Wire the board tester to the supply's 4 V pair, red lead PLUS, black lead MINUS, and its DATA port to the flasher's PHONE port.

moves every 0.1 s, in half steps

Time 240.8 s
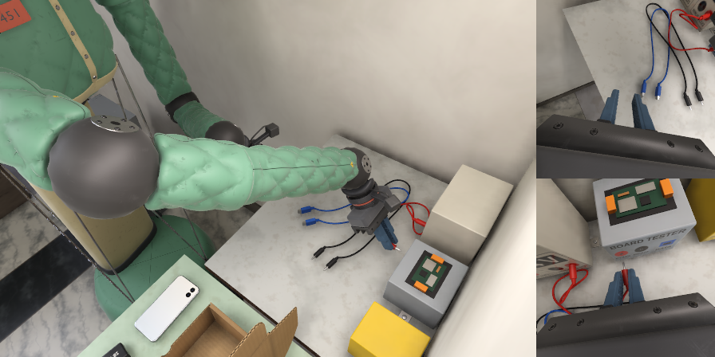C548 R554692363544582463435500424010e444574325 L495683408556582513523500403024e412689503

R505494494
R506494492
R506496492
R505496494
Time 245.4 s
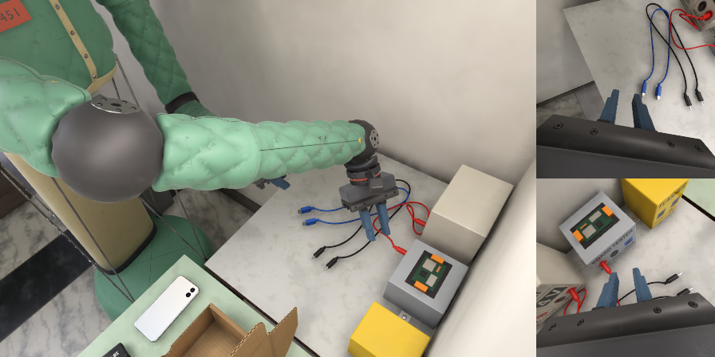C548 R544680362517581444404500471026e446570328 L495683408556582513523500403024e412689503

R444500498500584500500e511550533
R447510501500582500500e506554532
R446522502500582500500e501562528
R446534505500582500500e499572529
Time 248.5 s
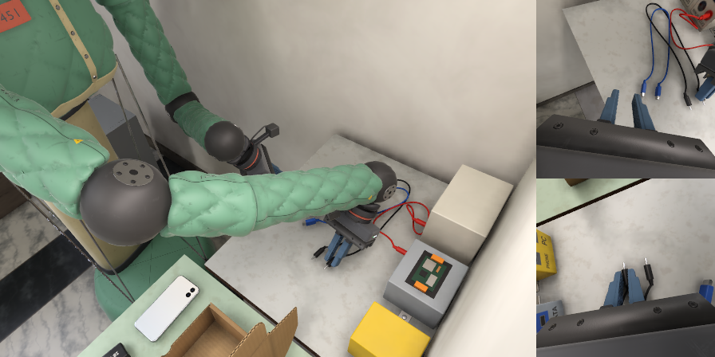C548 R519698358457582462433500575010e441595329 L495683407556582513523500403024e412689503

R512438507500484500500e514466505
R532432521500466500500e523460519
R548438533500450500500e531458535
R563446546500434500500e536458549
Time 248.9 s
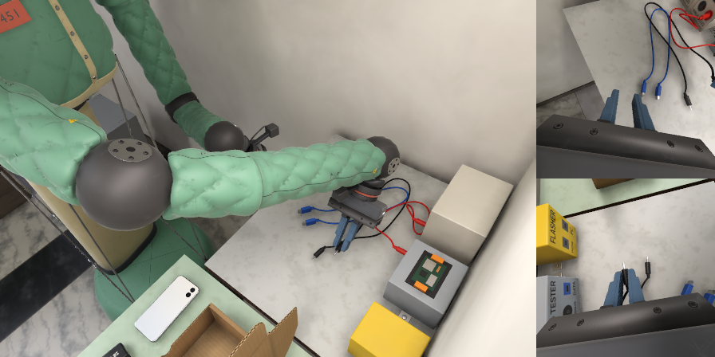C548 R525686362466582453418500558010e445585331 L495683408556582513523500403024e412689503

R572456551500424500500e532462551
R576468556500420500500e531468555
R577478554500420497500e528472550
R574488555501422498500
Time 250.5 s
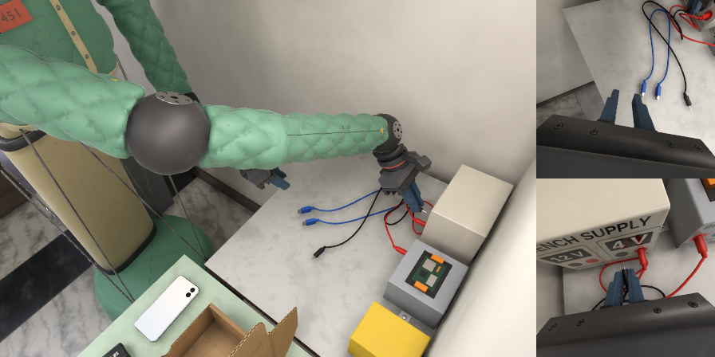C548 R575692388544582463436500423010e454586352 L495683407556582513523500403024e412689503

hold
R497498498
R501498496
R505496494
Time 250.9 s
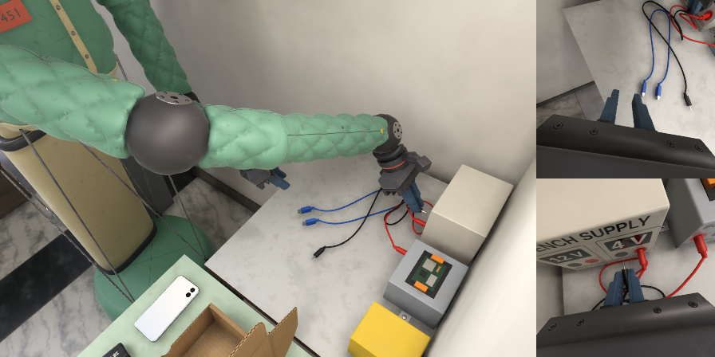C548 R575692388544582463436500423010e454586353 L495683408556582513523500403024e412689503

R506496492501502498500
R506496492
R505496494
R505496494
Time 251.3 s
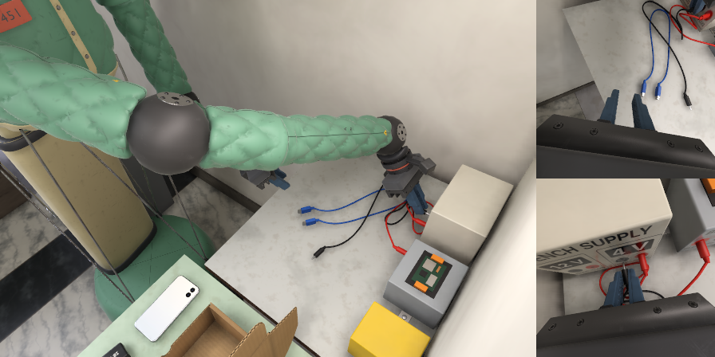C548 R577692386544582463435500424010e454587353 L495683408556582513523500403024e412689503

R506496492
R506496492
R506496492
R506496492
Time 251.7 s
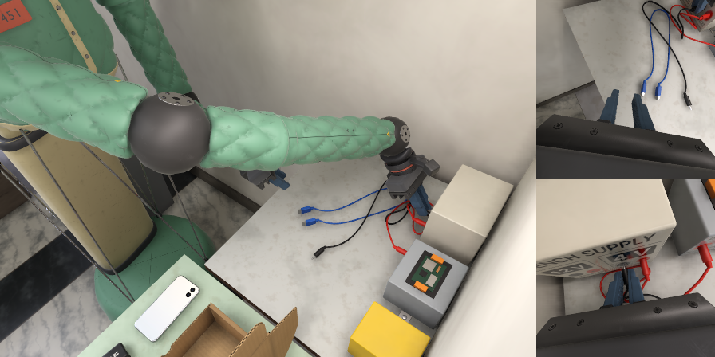C548 R579692385544582463435500424010e454588354 L495683408556582513523500403024e412689503

R507496488
R507496488
R506496485
R507496483
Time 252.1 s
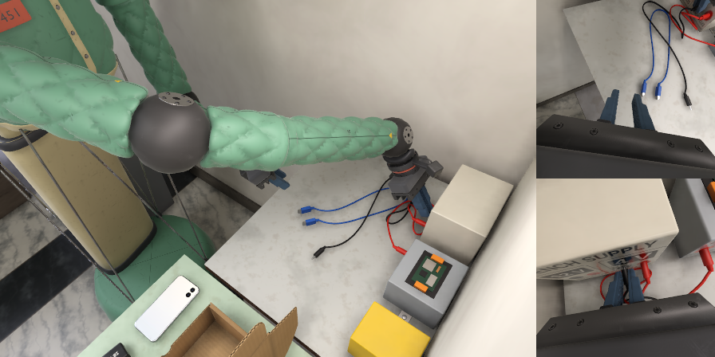C548 R580692384543582463435500424010e454589355 L495683408556582513523500403024e412689503

R510496480
R511496478
R509496477
R512496474
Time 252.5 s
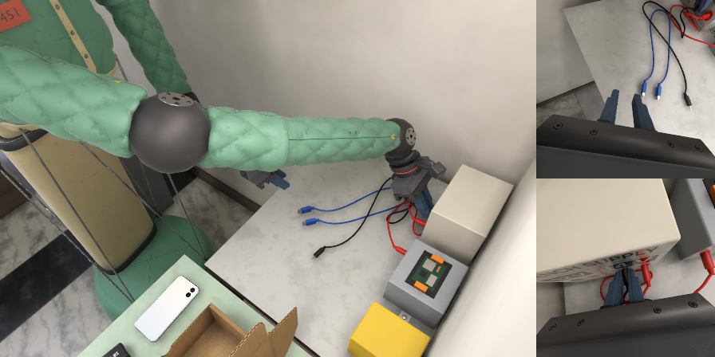C548 R580692383543583464435501424010e454589355 L495683408556582513523500403024e412689503

hold
hold
R497498498498500499500
hold
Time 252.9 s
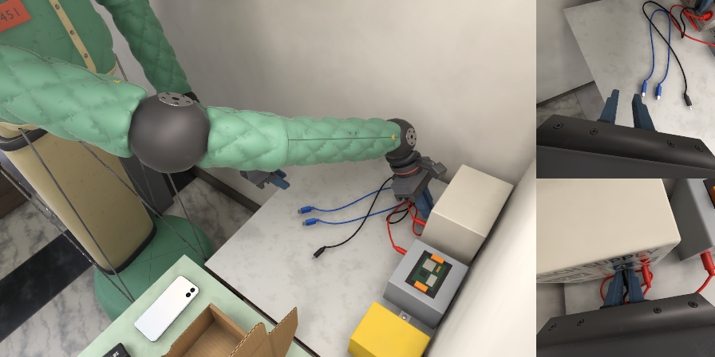C548 R581692383543583465436501423010e453589355 L495683408556582513523500403024e412689502

hold
hold
hold
hold
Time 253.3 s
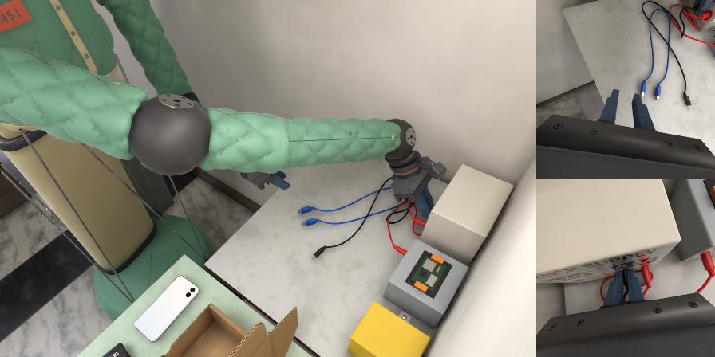C548 R581692383543583464436501423010e453589354 L495683407556582513523500403024e412689503

R495498496497502498500
R496498499
R494498501
hold
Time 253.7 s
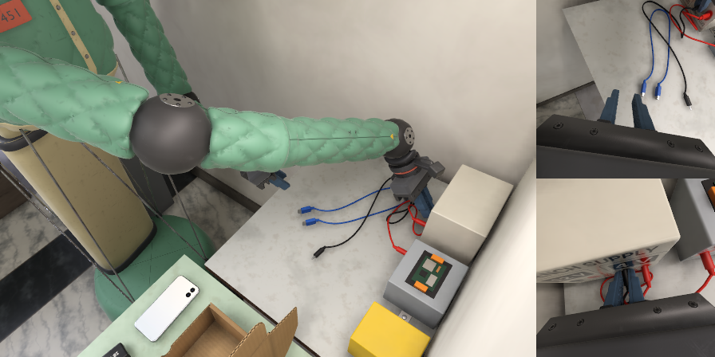C548 R581692383544582463435500424010e454589355 L495683407556582513523500403024e412689503

hold
R496496499500500500500
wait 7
R496496499500500500516
hold
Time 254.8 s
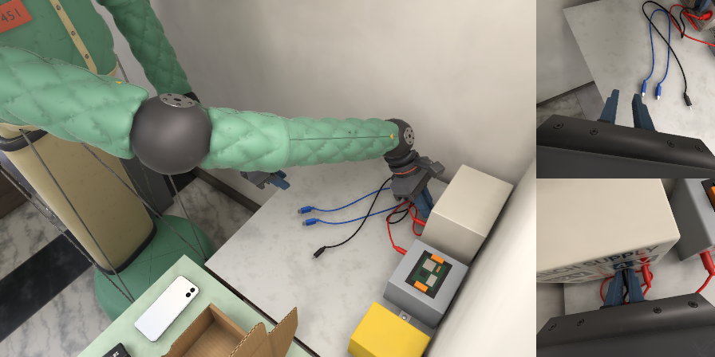C548 R581692383544582463435500424010e454589355 L495683408556582513523500403024e412689503

hold
hold
R494494501
R491488506
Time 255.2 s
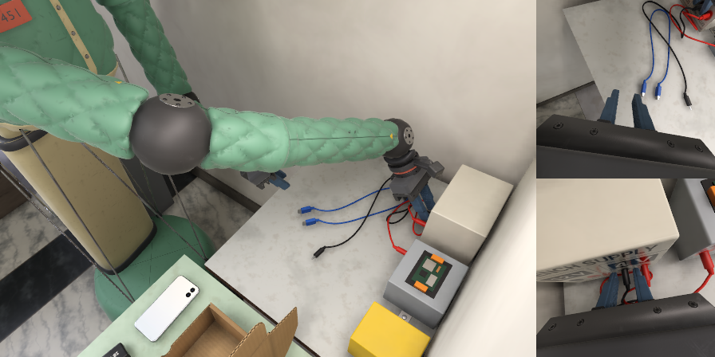C548 R580692383544582463435500424026e454589355 L495683408556582513523500403024e412689503

R483480513
R473470517500504500500
R462464514500510500500
R449464505502526501500
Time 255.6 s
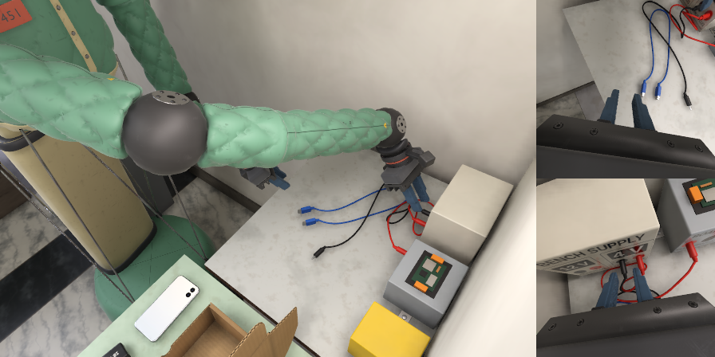C548 R576687386543581461433500426026e453585351 L495683408556582513523500403024e412689503

R434466491502542501500
R421472482502558501500e501494496
R413476473500570500500
R408480470500576500500
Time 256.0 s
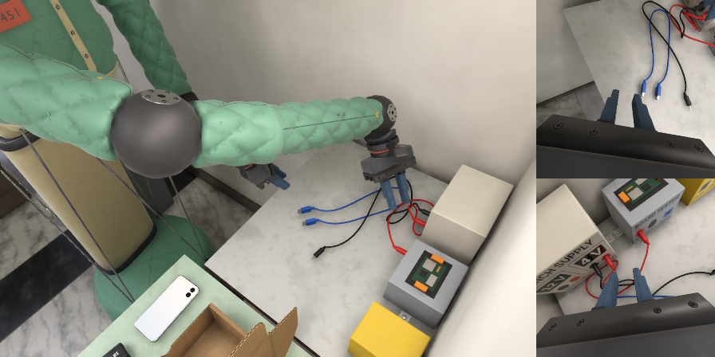C548 R559681382523582447408501462026e453581346 L495683408556582513523500403024e412689503

R407488468500578503500
R405496470500578503500e492528494
R404506472502578501500e488534486
R406516473500578500500e483548485
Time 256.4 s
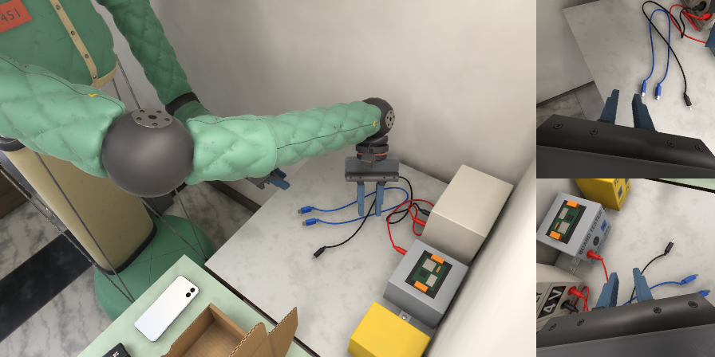C548 R540681376492582444401501516026e450584341 L495683408556582513523500403024e412689503

R406526476502578501500e477556481
R412532478502574501500e475554479
R421536482500566500500
R435532487499554502500
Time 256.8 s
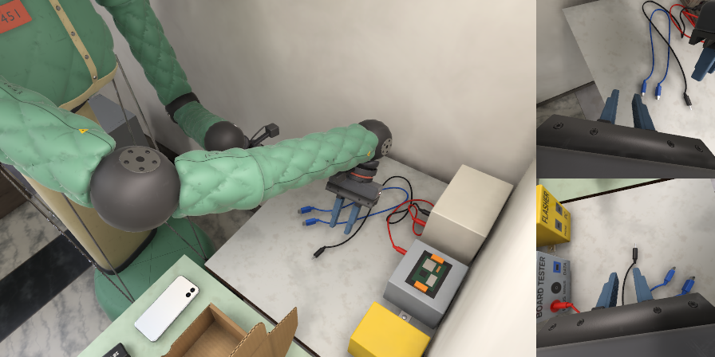C548 R525687373469583453418501557026e444594334 L495683407556582513523500403024e412689503

R450524490502542501500
R466518492502528501500
R479510495500516500500
hold
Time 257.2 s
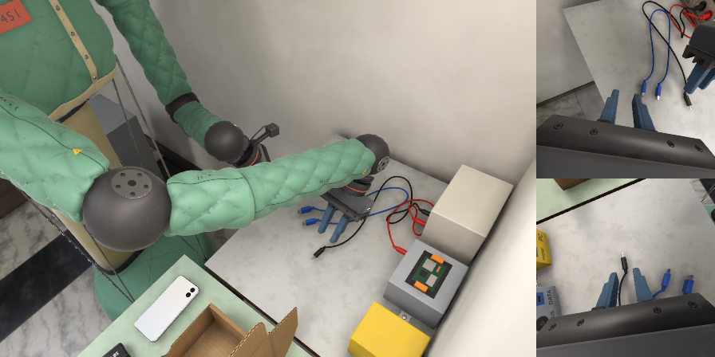C548 R518692371458583462433500574026e440600330 L495683408556582513523500403024e412689503

R496498499
R497496500
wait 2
R492500494
R488504489
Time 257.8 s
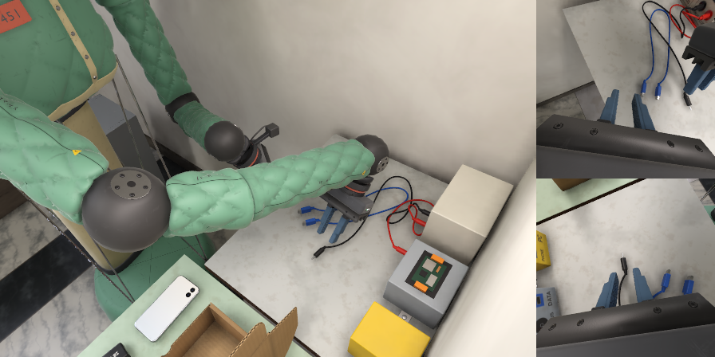C548 R517692371458583462433500574026e439600330 L495683408556582513523500403024e412689503

R480512480500502500500
R477520478
R477526478
R483524485
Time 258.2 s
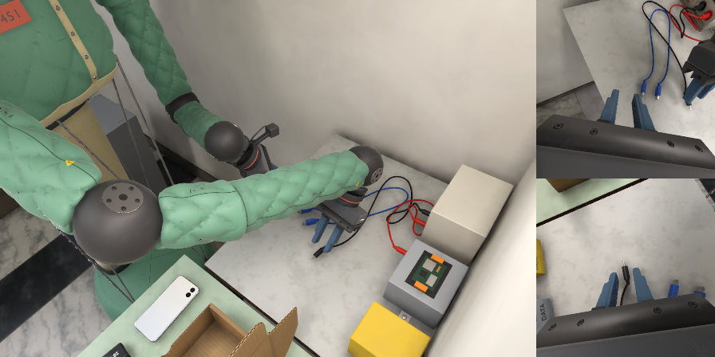C548 R514696367458582462433500575026e436602326 L495683407556582513523500403024e412689503

R489522492
R494516498
hold
R497498500
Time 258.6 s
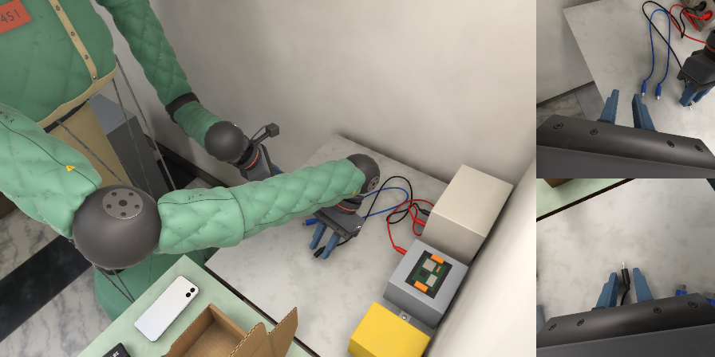C548 R512700366458582462434500575026e436604326 L495683408556582513523500403024e412689503

R496496499500500500474
hold
hold
hold
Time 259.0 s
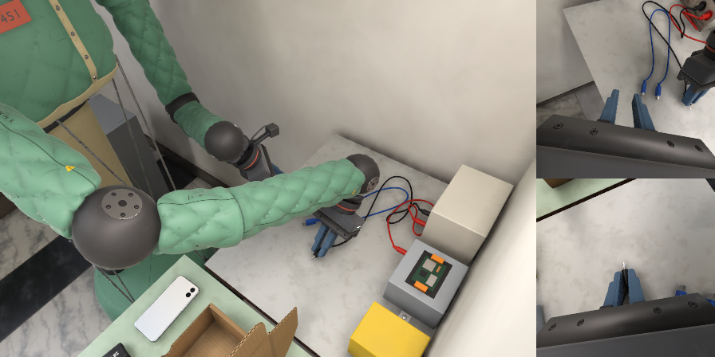C548 R512700365458582462434500575010e435604326 L495683407556582513523500403024e412689503

hold
hold
R498486499e507494508
R498474499e508486503
R501452498500494500500
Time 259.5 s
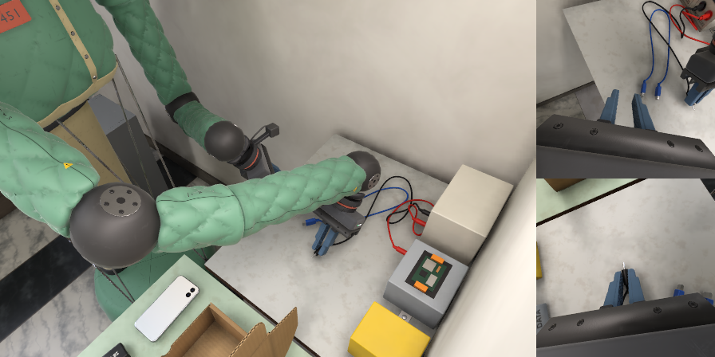C548 R512697365458582462433500574010e436602325 L495683408556582513523500403024e412689503

R506440499500484500500
R519432494500464500500
R527438490502444501500
R538444488500430500500e518438496
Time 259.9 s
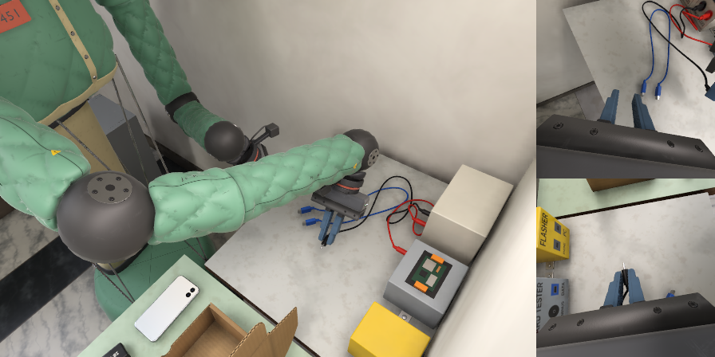C548 R517684364471583452414499551010e438593322 L495683408556582513523500403024e412689503

R540458490500426500500e515442496
R543470492500424500500e511448496
R543478492501424498500e504456488
R543486492501422498500e499462484
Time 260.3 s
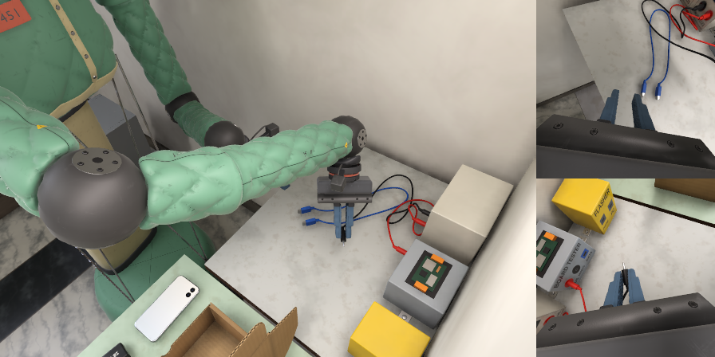C548 R527679362501583444400500498010e439581320 L495683408556582513523500403024e412689503

R542496494500422500500e496470485
R541506498500424500500e493482485
R544514498501424498500e488488479
R548526493501426498500e487496481
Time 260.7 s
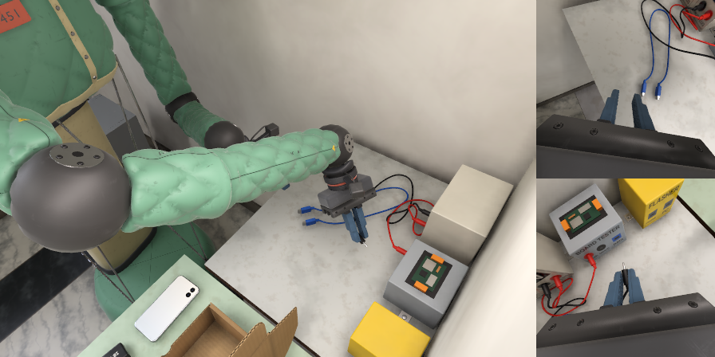C548 R536682362530583452415499447010e438574315 L495683408556582513523500403024e412689503

R549532487501434498500
R549536481501452498500
R542538476501472498500
R531528478
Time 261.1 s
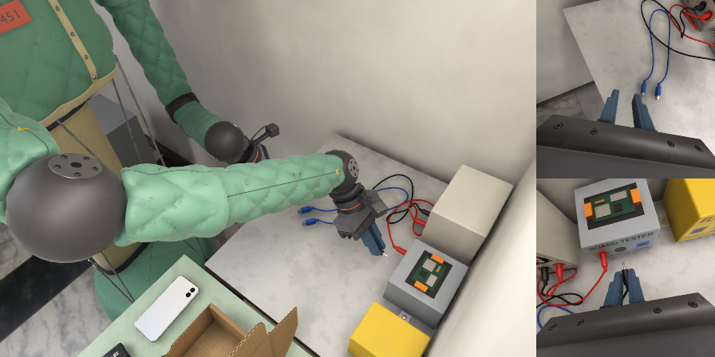C548 R545689358542583463435500424010e436576314 L495683407556582513523500403024e412689503

R516518485
R505506494500500500500
R500500497
hold
hold
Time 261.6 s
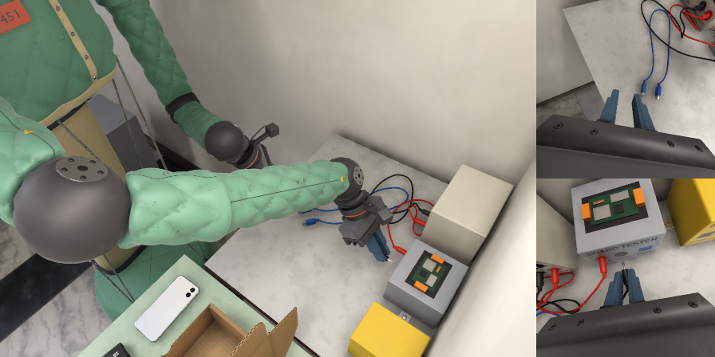C548 R548691356543583464436500424010e436578314 L495683408556582513523500403024e412689503

R500496500
R502496497
R505496496
R506498495
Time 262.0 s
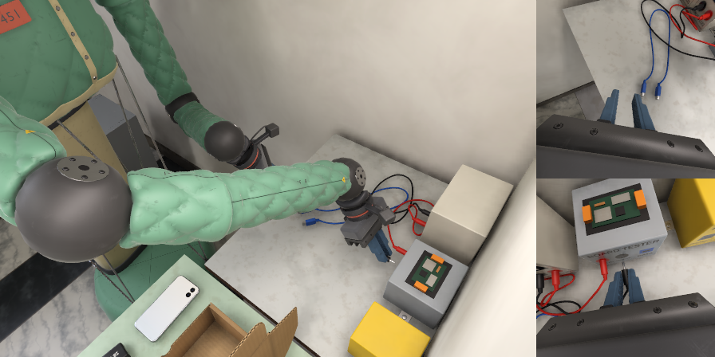C548 R549691356543583464436500424010e437578315 L495683407556582513523500403024e412689503

R505496494501500498500
R505496494
R505496494
R505498494
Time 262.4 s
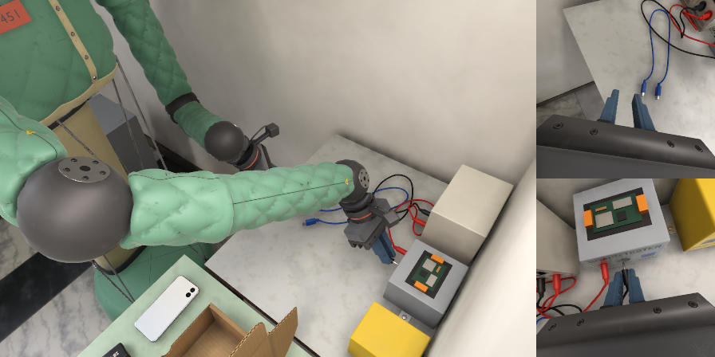C548 R551692354543583464436500424010e437579315 L495683407556582513523500403024e412689503

R505496494
R505496494
R505496494
R506496492
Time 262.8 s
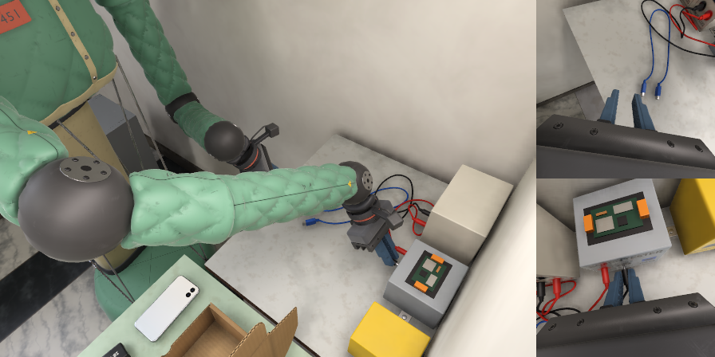C548 R552692353543583464435500424010e437579315 L495683407556582513523500403024e412689503

R506496492
R507496490
R507496490
R507496488
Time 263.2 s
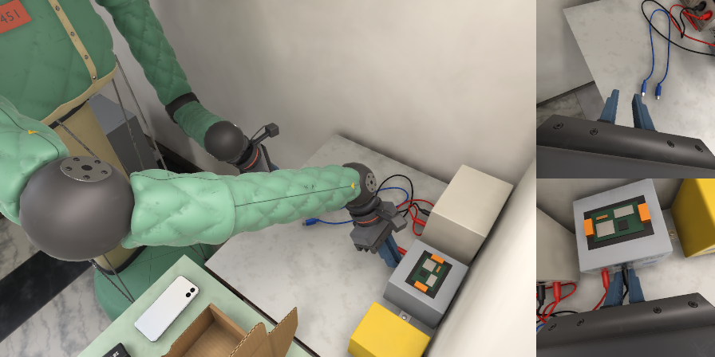C548 R553691352543583464435500424010e437580316 L495683408556582513523500403024e412689503

R508496486
R508496486
R509496484e508504513
R511496481
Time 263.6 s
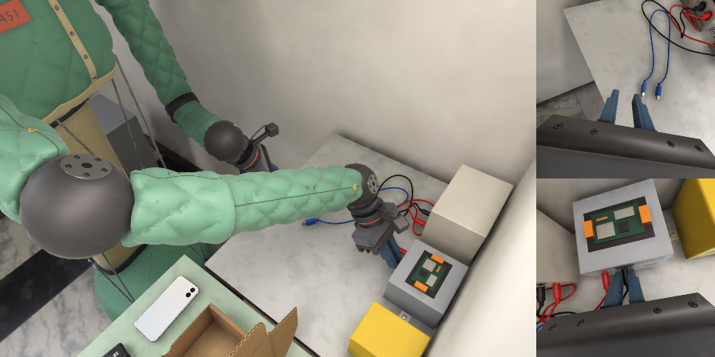C548 R554692352542584465436501423010e437579316 L495682408556582513523500403024e412689503

R513496479
hold
hold
R498498499500500500500
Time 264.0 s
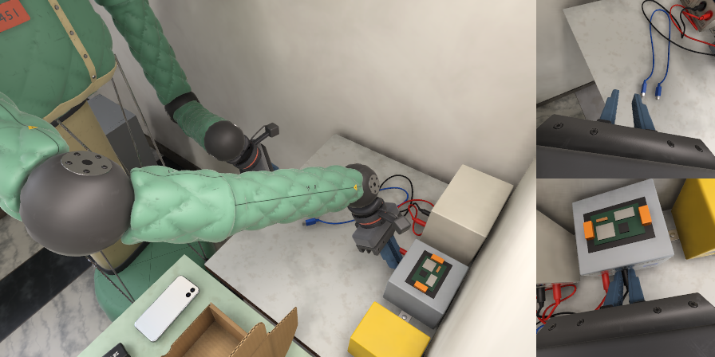C548 R554692351542584465436501423010e437579316 L495683408556582513523500403024e412689503

R497496498497500498500
hold
R498496496
hold
